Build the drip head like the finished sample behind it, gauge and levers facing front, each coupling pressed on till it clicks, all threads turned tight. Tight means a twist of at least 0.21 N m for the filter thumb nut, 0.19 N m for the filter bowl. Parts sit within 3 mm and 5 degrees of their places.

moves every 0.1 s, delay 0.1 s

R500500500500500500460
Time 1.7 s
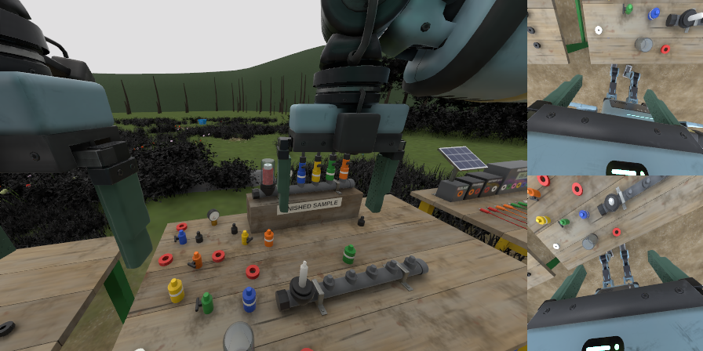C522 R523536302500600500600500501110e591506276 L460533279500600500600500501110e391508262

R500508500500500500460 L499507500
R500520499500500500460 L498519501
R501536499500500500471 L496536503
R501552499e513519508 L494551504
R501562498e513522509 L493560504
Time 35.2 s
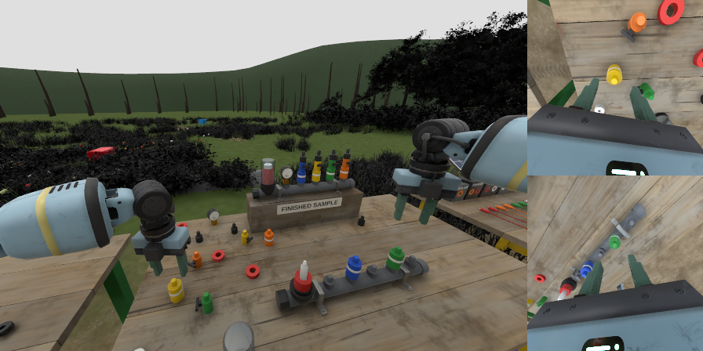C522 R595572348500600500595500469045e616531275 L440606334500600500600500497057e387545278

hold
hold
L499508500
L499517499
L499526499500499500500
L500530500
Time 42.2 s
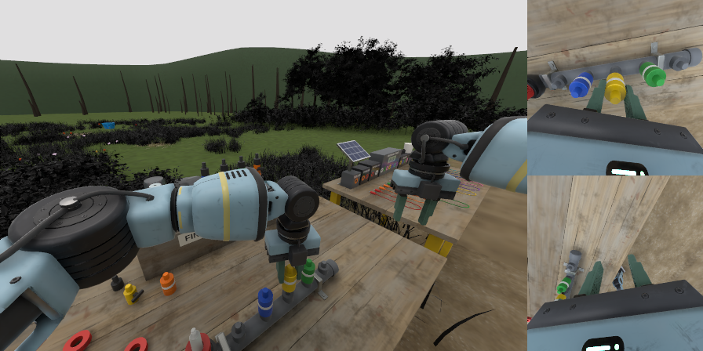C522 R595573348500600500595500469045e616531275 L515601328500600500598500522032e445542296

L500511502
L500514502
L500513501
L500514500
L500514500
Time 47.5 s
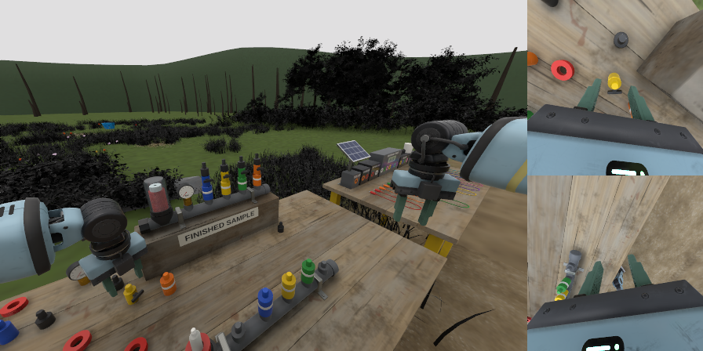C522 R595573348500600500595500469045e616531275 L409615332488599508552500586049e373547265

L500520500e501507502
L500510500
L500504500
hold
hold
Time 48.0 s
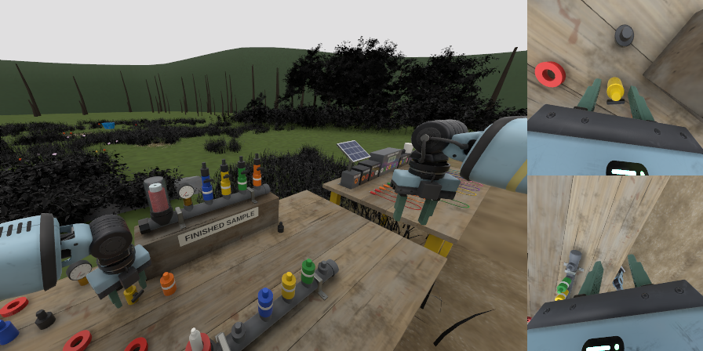C522 R595573348500600500595500469045e616531275 L409625332488599508552500585049e373551266

L500499500500500500460
L500499500500500500460
L500500500500500500461
hold
hold
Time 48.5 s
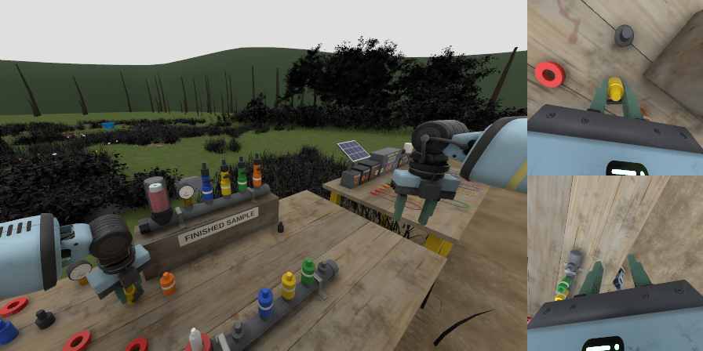C522 R595573348500600500595500469045e616531275 L409624332488599508552500585025e373551266

hold
L500489500
L502476500
L513463499500502500500
Re500500500 L527457498500505500500e509480507
L542461498500508500500
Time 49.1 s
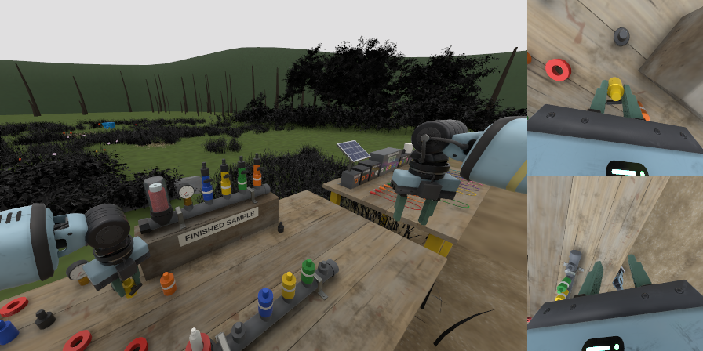C522 R595573348500600500595500469045e616531275 L411615332488599508553500585025e374548266

L552471498499509500500
L559480497499511500500
L562484497500511500500e532486525
L562488497500511500500e536486525
L562489498500511500500e540489525
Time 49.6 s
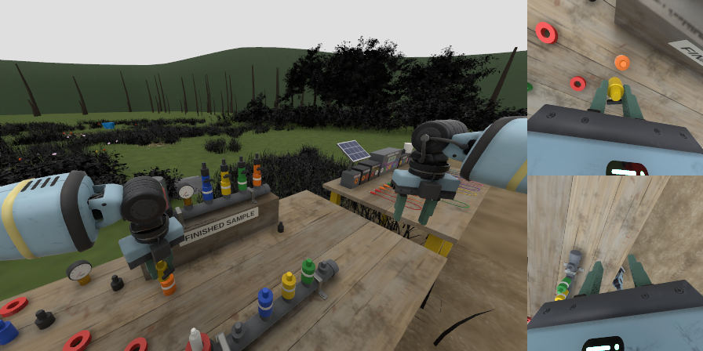C522 R595573348500600500595500469045e616531275 L440600331489599510567500574025e386539277

L562489498500511500500e542491523
L561490497500512500500e544493521
L562489497500512500500e545494518
L562490497500511499500e548496516
L562490497500511499500e551495513
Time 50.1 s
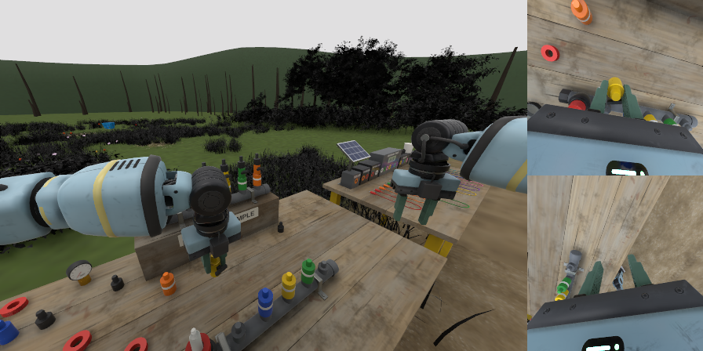C522 R595573348500600500595500469045e616531275 L474594330491599512581500558025e410534289

L562490498500511500500e553495509
L561492498501511500500e553498506
L558495497501511500500e552501503
L545499498500508499500e541503501
L528505499500505499500e524505500
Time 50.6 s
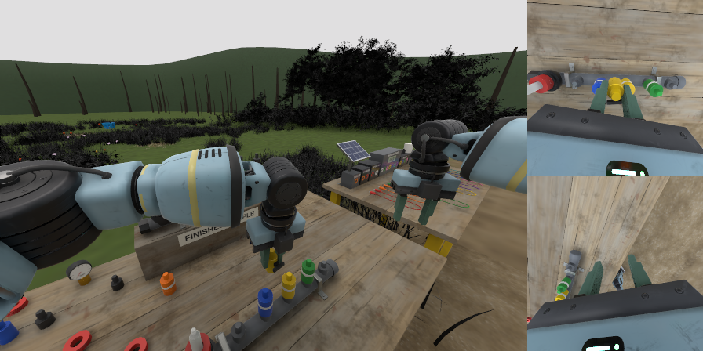C522 R595573348500600500595500469045e616531275 L507589329494599513592501540025e439532294

L513504500
L504502500500501500500
hold
hold
hold
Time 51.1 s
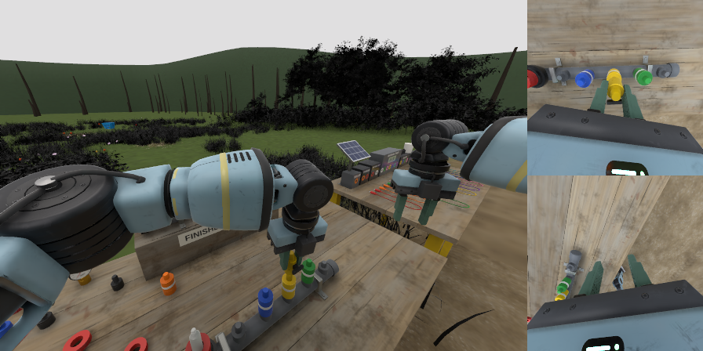C522 R595573348500600500595500469045e616531275 L515590329495599513594500535025e446534294

L499506500
L499512500
L499514501
L499513501
L499514500
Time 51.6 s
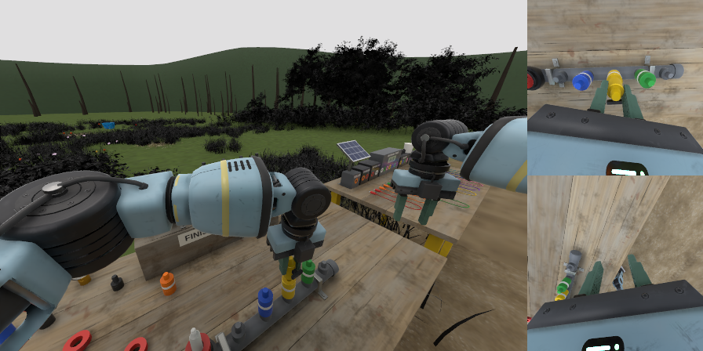C522 R595573348500600500595500469045e616531275 L515595329495599513594500535025e446536295

L500515500
L500516500
L500520500
L499521500
hold
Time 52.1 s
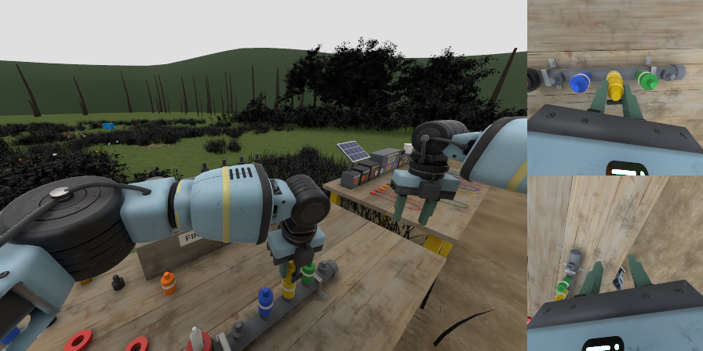C522 R595573348500600500595500469045e616531276 L515597329495599515593499536025e446538296

hold
hold
L499510501
L499500501e499497499
L499498500
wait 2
